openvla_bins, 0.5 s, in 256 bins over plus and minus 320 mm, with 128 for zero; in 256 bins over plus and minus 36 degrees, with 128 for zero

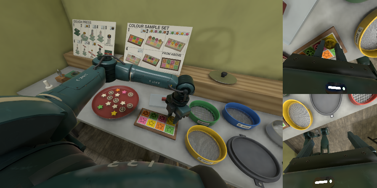R 377 176 201, 0 74 67, 87 33 -37, 110. L 157 122 518, -1 74 67, 39 62 -68, 34. Base. Head 30 42. Camera 486, 0 -74 -67

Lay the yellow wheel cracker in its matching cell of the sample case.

128 128 128 128 128 128 255 128 131 130 128 128 128 73 128 128 128 128 128
